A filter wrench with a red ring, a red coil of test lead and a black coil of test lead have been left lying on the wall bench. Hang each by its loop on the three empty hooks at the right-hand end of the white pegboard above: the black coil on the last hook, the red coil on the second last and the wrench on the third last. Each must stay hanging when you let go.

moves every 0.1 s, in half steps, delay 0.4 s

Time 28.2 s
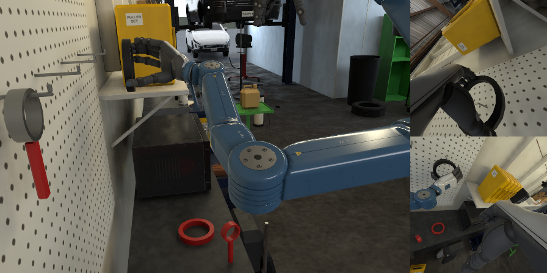C520 R561498534500600501419499558136t521485675i530648677m506649678r482650673l460647646e672471584 L434531516401500483516534407136t521522671i531341671m506338669r483344669l460347642e525568395

hold
hold
L504496502t498472505i498522507r500508503
L506496504
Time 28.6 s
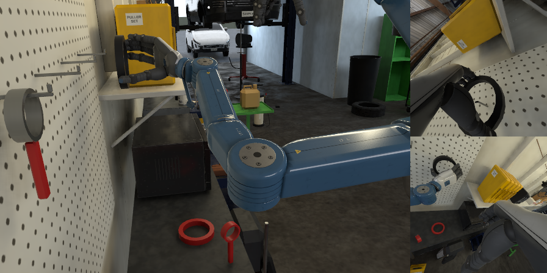C520 R561498535500600501419500558136t521485675i530648677m506649678r482650673l460647646e672471584 L432529516401500484515534407136t521522671i531341671m506338669r483344669l460347642e525568394

hold
Lr501509503
hold
Lr501507502
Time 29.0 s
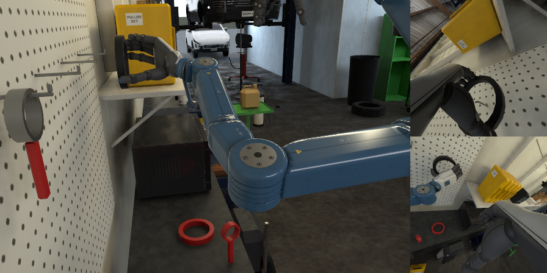C520 R561498534500600501419499558136t521485675i530648677m506649678r482650673l460647646e672471584 L432529516401500484515534407136t521522671i530341671m506338670r482344669l460347642e525568394

L494496500500502500500
L474498501
L456498500
L448498497
L448496493500502502500t496472504m501511502
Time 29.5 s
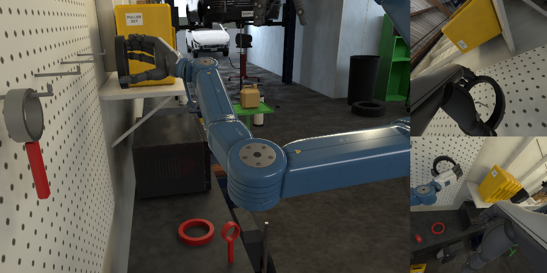C520 R561498535500600501419500558136t521485675i530648677m506649678r482650673l460647646e672471584 L432529516401500484515534407136t522522671i530341671m506338670r483344670l460347642e525568395

L448496491e497496516
L452498492e497492516
L456500492e497498520
L470510493
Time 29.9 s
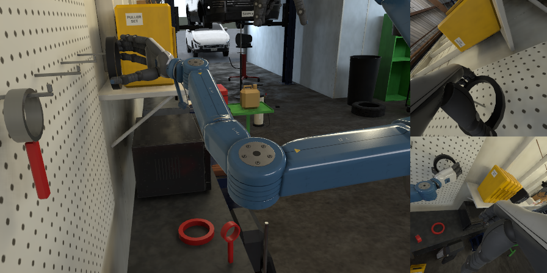C520 R561498534500600501419499558136t521485675i530648677m506649678r482650673l460647646e672471584 L424530516401501484515534407136t522522671i530341671m506338670r483344670l460347642e525568397

L486520495t495473505i498523507r501508502
L498528500
L504528500
L506518500
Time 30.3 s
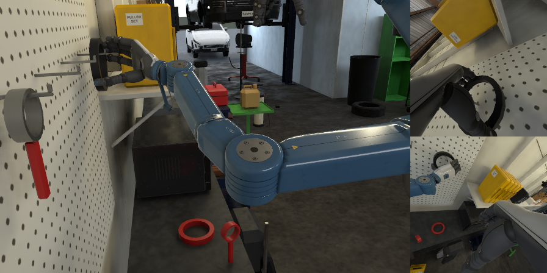C520 R561498534500600501419499558136t521485675i530648677m506649678r482650673l460647646e673470584 L411531514401500485514534407136t522522671i530340671m506338670r483344670l460347642e525568399

L506506500
hold
hold
hold
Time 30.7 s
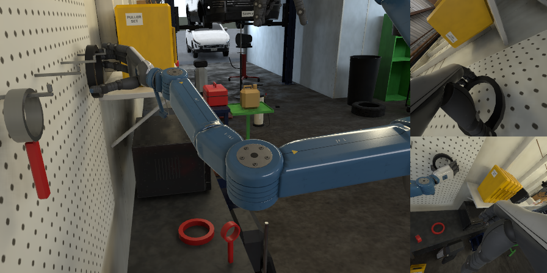C520 R561498534500600501419499558136t521485675i530648677m506649678r482650673l460647646e673470585 L410537514401500485514534407136t521523670i530341671m506339670r483345670l460347642e525571398

hold
hold
L506494500
Lt498472505r501508503
hold
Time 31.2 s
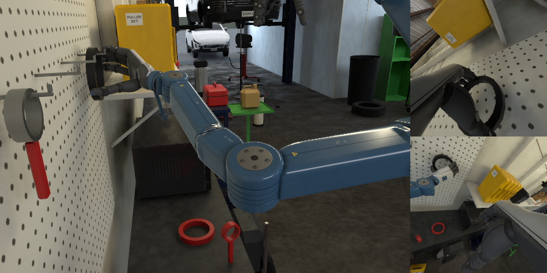C520 R561498535500600501419500558136t521485675i530648677m506649678r482650673l460647646e673470584 L410538514401500485514534407136t520523670i530342671m506339670r483345670l460347642e525571398

hold
Lt498486503i499511503m501505501r500504501
Lt499500500i500501500m499500500r500500499
Lt499501500i500499500m500499500r500499499l500499500
Lt499501499m500500499l500499499
Lt499500499i499500500m500499499r500499499l500498499
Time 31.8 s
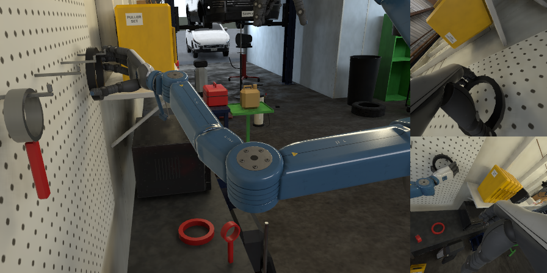C520 R561498534500600501419500558136t521485675i530648677m506649678r482650673l460647646e673470584 L410538514401500485514534407136t521523671i530341671m506339670r483345670l460347642e525571398

Lt499501498i500500499m500499498r500499499l500497498
Lt499505497i500496496m500495496r500495497l500494495
Lt502512492i499490491m500491493r500491493l500492493
Lt503514493i499489491m500489492r500486489l500489491
Lt498508496i500493494m500494495r500489491l499490492
